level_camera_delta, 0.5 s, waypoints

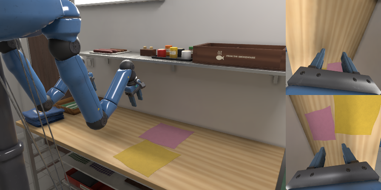R -40 431 1248, 21 94 28, -55 35 -76, 53. L -350 436 1471, 21 94 28, 55 -35 76, 53. Base. Camera 724, -1 30 95, 100 2 0

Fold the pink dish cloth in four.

R503501499500500501500 L503500499500500501500 B530364500
